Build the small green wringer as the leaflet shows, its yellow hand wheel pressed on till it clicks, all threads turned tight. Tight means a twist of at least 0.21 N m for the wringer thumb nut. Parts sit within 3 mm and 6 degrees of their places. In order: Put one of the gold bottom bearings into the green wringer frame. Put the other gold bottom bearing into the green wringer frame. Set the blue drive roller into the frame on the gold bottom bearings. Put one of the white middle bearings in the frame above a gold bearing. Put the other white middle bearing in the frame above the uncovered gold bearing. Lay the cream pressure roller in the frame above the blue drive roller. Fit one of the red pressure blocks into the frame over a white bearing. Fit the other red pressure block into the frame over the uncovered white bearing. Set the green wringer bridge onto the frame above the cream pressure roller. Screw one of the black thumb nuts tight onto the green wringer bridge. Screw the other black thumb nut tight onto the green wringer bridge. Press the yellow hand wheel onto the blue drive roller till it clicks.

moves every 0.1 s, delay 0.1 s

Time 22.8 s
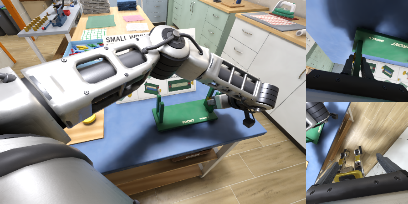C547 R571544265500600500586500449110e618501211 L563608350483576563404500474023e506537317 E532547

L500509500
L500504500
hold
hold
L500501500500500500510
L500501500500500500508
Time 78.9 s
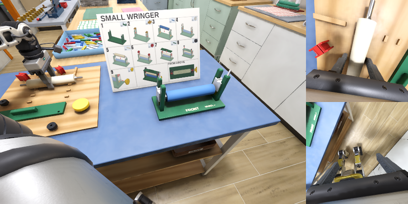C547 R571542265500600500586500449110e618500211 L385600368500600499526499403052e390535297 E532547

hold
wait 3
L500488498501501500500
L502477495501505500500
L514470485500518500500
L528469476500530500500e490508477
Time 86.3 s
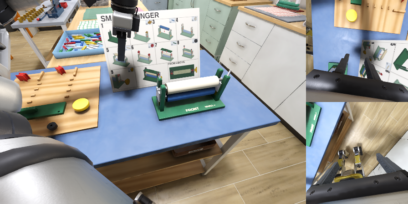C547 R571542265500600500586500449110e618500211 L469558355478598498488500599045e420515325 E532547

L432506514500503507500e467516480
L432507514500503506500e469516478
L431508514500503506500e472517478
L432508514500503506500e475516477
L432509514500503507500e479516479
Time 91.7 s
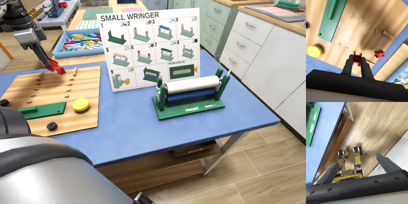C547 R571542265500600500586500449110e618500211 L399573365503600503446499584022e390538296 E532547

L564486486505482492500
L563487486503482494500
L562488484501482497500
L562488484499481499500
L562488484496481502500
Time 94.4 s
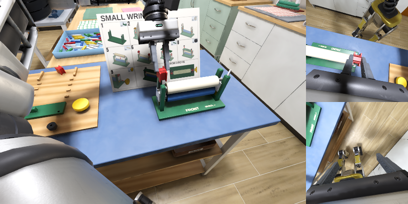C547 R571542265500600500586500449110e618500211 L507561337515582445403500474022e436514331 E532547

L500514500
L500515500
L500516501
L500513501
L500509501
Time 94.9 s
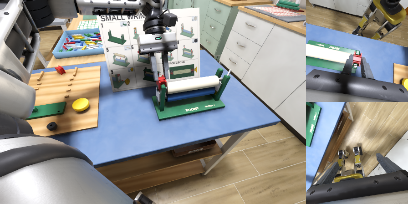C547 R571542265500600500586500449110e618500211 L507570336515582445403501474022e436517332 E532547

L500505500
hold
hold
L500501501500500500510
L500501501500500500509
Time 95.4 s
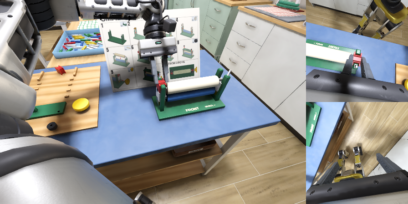C547 R571542265500600500586500449110e618500211 L507572337515582445403501474022e436518332 E532547

L500500500
hold
hold
hold
L498488497501502501500
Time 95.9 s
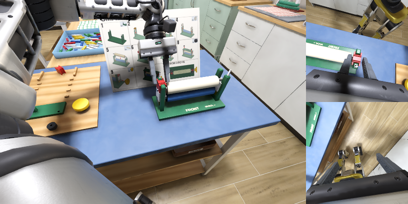C547 R571542265500600500586500449110e618500211 L507572337515582445403501474031e436518332 E532547

L492477495502507501503
L472477495508519501500e488485493
L451486498514530501500e476487489
L438493507518535500500
L433498516519536497500
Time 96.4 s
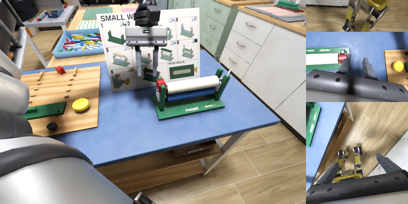C547 R571542265500600500586500449110e618500211 L492564335498590456400500506034e430513329 E532547

L432501523518535495500
L433503526516534494503
L435504528512533494500
L436505529509532494500
L436507529506532495500
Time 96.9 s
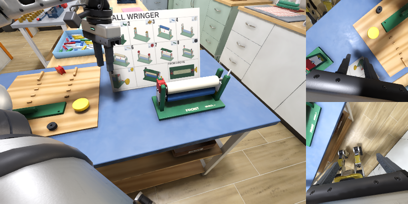C547 R571542265500600500586500449110e618500211 L457565347490599488423500563037e406522316 E532547

L436508529503532497500
L437509530501532499500
L437509531500532501503
L437510532499532504500
L437511534499532507500
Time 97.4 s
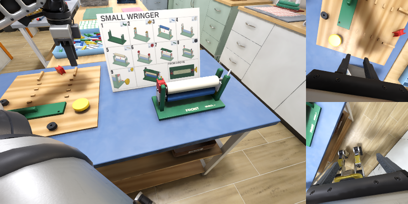C547 R571542265500600500586500449110e618500211 L424569362490599497470500595040e394532304 E532547

L438512536500533510500
L439514538501534512500
L442516540502535513500
L449517541504535512500
L465516536504530509500
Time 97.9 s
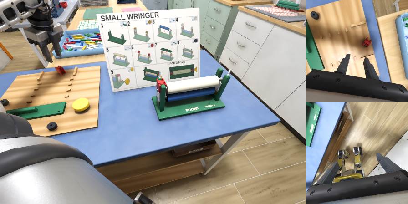C547 R571542265500600500586500449110e618500211 L392576381473596508531500595040e395532305 E532547

L482513527503522505500
L494507515501512502500
L498503505501504501500
hold
hold
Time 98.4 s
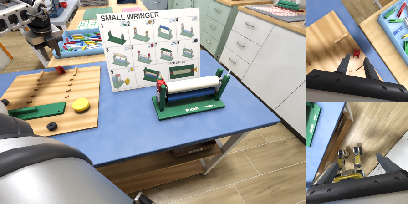C547 R571542265500600500586500449110e618500211 L385580390471594519555500584040e397531307 E532547

hold
hold
hold
L500501501
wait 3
L499511501
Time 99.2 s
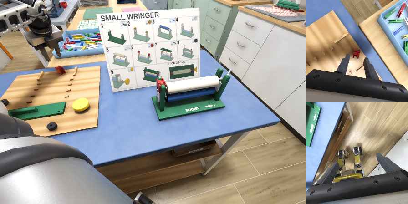C547 R571542265500600500586500449110e618500211 L385581390471594519555500584040e397531307 E532547

L498523502499500500500
L496529503
L496527503
L497522502
L498516502
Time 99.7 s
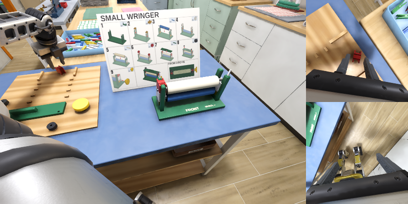C547 R571542265500600500586500449110e618500211 L383593391471594518555501584040e398532309 E532547

L499509501
hold
hold
L500499500500500499469
hold
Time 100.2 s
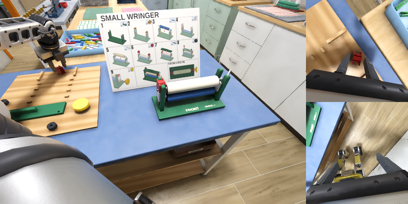C547 R571542265500600500586500449110e618500211 L383596391471594518555501584040e399533310 E532547

hold
L500500500
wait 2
L500487498
L503474494500501500500
L516466483500504500500
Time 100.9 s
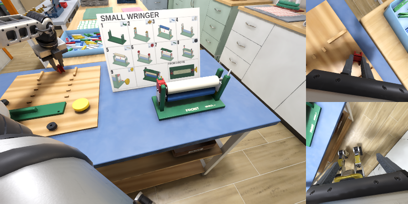C547 R571542265500600500586500449110e618500211 L383592391472594518555500584023e398532309 E532547

L532464473500507501500
L546466470500508501500
L554471473500508500500
L559477476499507500500
L562480478499507500500
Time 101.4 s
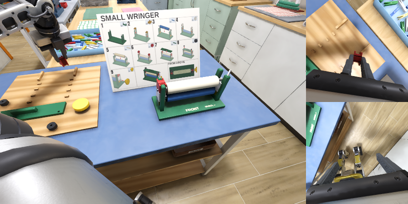C547 R571542265500600500586500449110e618500211 L404575378474594523565500576023e391534300 E532547

L563481479499507499500
L564483480499507499500
L565484481499507500500
L566485482499507500500e522485525
L566486482500506500500e526482527
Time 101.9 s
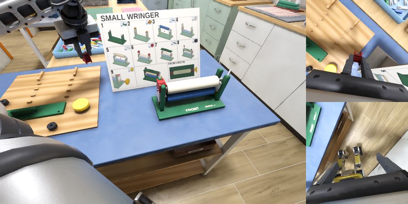C547 R571542265500600500586500449110e618500211 L438565368476594526574500567023e396531307 E532547

L566487483500506500500e531479528
L566488484499507500500e537481529
L566488485499507499500e542481528
L566489485500506499500e545481525
L566490485500506499500
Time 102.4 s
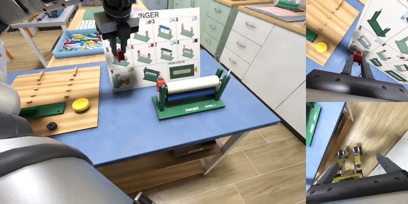C547 R571542265500600500586500449110e618500211 L473558360480594528581500558023e414520322 E532547

L566490486500507500500e554480518
L566491487500507500500e556476512
L566492488500507500500e558478507
L567493488500507499500
L567494489500507499500
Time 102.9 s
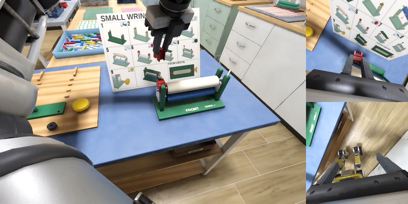C547 R571542265500600500586500449110e618500212 L508554354483594530588501548023e443509331 E532547

L567495489500507499500
L568497490500508500500
L568499492501508500500
L567503496501508500500
L562507500501509499500
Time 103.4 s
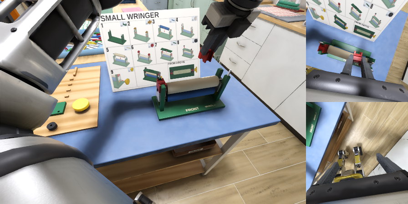C547 R571542265500600500586500449110e618500211 L545552349487594532593501536023e477507328 E532547

L547512504500508499500
L529514508500506499500
L512510508501504500500
L503503504
L500500501
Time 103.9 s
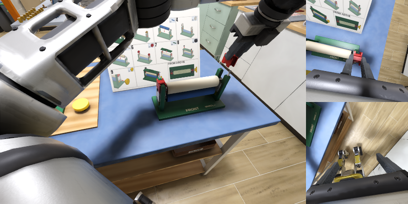C547 R571542265500600500586500449110e618500211 L562557352490594533597501526023e497512320 E532547

hold
L500501500
L499509500499500499500
L499516499
L499518499
L500515499
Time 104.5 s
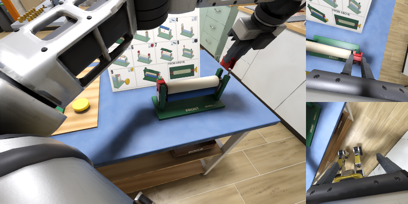C547 R571542265500600500586500449110e618500211 L562561352491594533597500526023e496513321 E532547

L500514500
L499514501
L500515500
L500516501
L500513501
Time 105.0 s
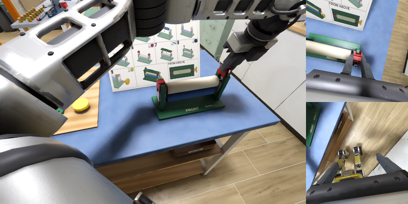C547 R571542265500600500586500449110e618500211 L562568351492594533597500525023e496517323 E532547

L499509501
L499505501
hold
hold
L500500501500500500510
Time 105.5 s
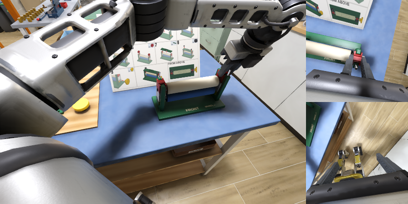C547 R571542265500600500586500449110e618500212 L562572351492594533597500525023e495519323 E532547

L500500501500500500508
hold
hold
hold
hold
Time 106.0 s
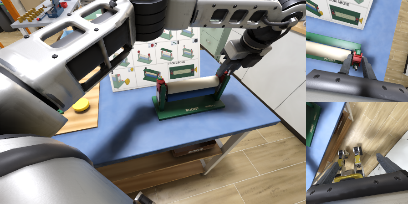C547 R571542265500600500586500449110e618500211 L562573352492594533597500526031e495519323 E532547

L500500500
hold
hold
L500494501500499500500
L499483502500496500500
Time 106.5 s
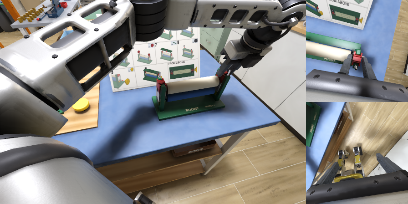C547 R571542265500600500586500449110e618500211 L562573351492594533597500525031e495519323 E532547

L490479506499486500500
L478483511498472499500
L465489511497463498500
L456493507497460498500
L449495503498459498500
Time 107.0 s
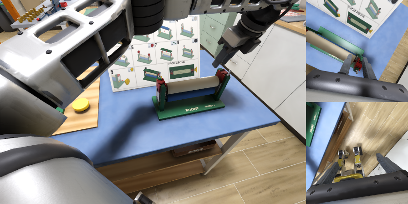C547 R571542265500600500586500449110e618500211 L554565355483595525582500558031e493516324 E532547

L446497500498459498500e457493518
L443498498498459498500e450488515
L441500496499458498500e445489512
L439501495499458497500
L438502494499459497500
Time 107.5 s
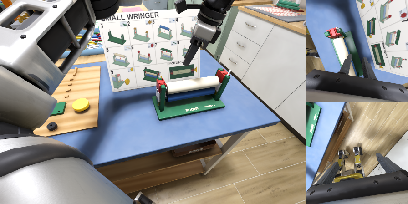C547 R571542265500600500586500449110e618500211 L525563354475597506519499598031e469512332 E532547

L438502493500459497500
L438503492500459498500
L437504492500459498500
L436504492501459497500
L436505491502458498500
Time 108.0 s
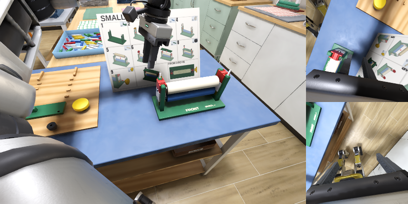C547 R571542265500600500586500449110e618500211 L492564350483598489447500585031e434514331 E532547

L437505491502458499500
L437505491502459499500
L436506491503459499500
L436506491503459500500
L437507491502459500500
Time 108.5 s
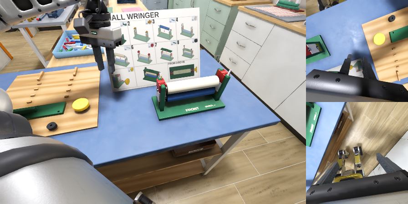C547 R571542265500600500586500449110e618500211 L458567344497599486403501524031e401526312 E532547

L438507490502459500500
L438508490503459501500
L439508490503460502500e480519451
L440508489502460503500e483506450
L441508489501459503500e486490452
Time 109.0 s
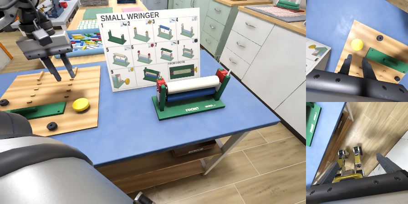C547 R571542265500600500586500449110e618500211 L425571338506600492413501451031e385541285 E532547

L442509488502459503500e489480452
L445509487502459503500e493474456
Re500499500 L449509487501460503500e497474462
L455511486501460503500
L461512485500461504500
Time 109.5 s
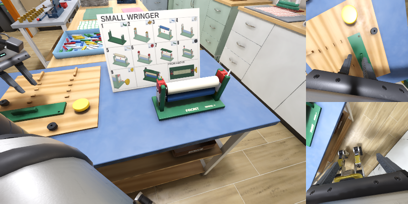C547 R571542265500600500586500449110e618500212 L395576331505600499471500404031e381532261 E532547

L473511486500467503500
L485509488500475502500e501502487
L495506493500485501500
L499502497500494501500
hold
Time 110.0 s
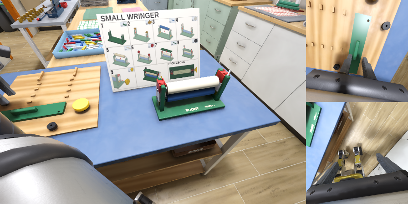C547 R571542265500600500586500449110e618500211 L383581324501600500524500403031e382530252 E532547

L500500500
hold
L500506501
L500515502
L500523503
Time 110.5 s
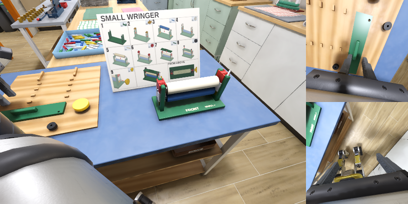C547 R571542265500600500586500449110e618500211 L383583324500600500525500403031e382530252 E532547

L500526503
L500526502
L500524501e499507502
L500520500
L500515500
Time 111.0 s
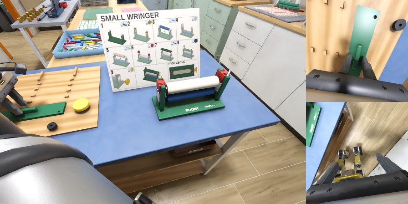C547 R571542265500600500586500449110e618500211 L383596325500600500525500403031e382532253 E532547

L500509500
L500504500
hold
L500500500500500500469
hold
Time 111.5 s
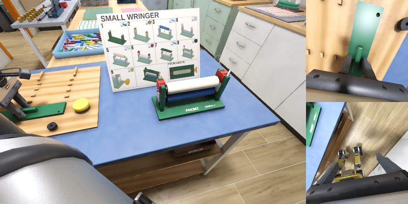C547 R571543265500600500586500449110e618500211 L383599325500600500525500403031e381533254 E532547

hold
hold
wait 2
L500487500500501500500
L503472500500505500500
Re500500499 L514458502500516500500e500495500
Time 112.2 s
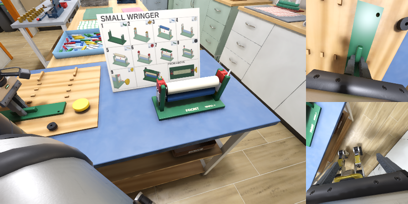C547 R571542265500600500586500449110e618500211 L383598325500600500524500403014e382532254 E532547

L527450503500527500500e500496505
L540451505500532500500e499496511
L549458505500533500500e500493520
L555465506500534500500e500488524
L558470506499533500500e501484529
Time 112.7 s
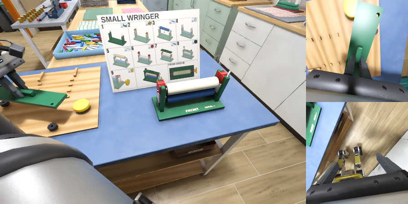C547 R571543265500600500586500449110e618500211 L399575327500600500478500402014e381530258 E532547

L560472507500532499500e504485537
L561476507500532499500e507488543
L562478506500532500500
L563480506500531500500
L563482507500531499500
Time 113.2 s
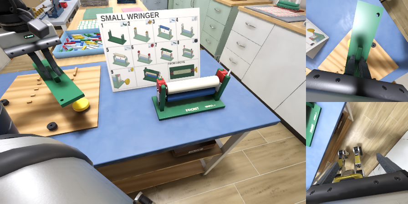C547 R571542265500600500586500449110e618500211 L430561331499600500426499432014e384523279 E532547

L561485507499530499500
L550488505500524499500e534515553
Re500498500 L537491504501517499500e526503534
Re499499500 L529492503500514500500e521495523
L528493503500514500500e522494522
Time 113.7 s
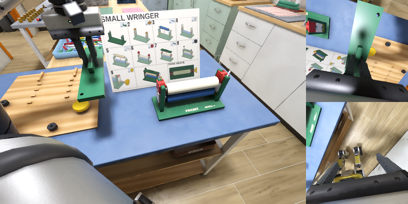C547 R571543265500600500586500449110e618500211 L458555334500600500404500474014e398532309 E532547

L537493504500518500500e529493526
L551491505500525499500e541490532
L562490506500530499500e549481532
L565492506500532500500e552473526
L565494506501533500500e551467518
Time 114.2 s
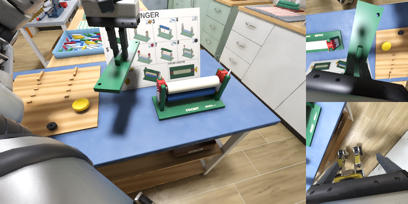C547 R571542265500600500586500449110e618500211 L481550338500600499401500514014e417525325 E532547

L565495506501534499500e554472514
L565498507500535499500e556478510
L565503507500536499500e558487507
L562509507500537499500e556496504
L556517506500537499500e551505502
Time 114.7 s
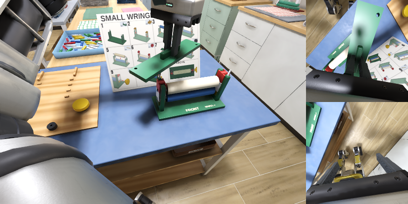C547 R571542265500600500586500449110e618500211 L516549342499600499429500570014e447512333 E532547

L542521505500533499500
L525522503500525499500
L510517502500515499500
L502508501500506499500
L500501500
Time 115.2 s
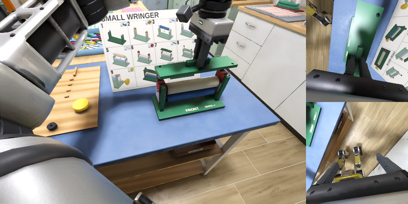C547 R571543265500600500586500449110e618500211 L534560344499600500473500596014e464516334 E532547

hold
hold
L500500500
L500502499
L500504499
L499504499
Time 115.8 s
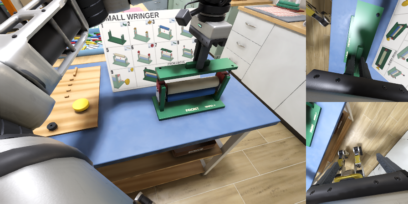C547 R571543265500600500586500449110e618500211 L535561344500600500474500597014e464517334 E532547

L499504500
L500504500
L500504500
L500504500
L500504500
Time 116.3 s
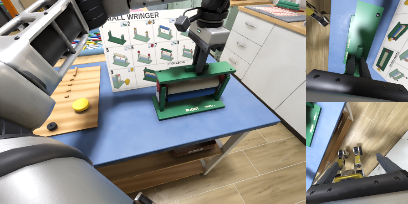C547 R571543265500600500586500449110e618500211 L535564344500600500474500597014e464519334 E532547

L500504500
L500504500
L499504499
L499504499
hold
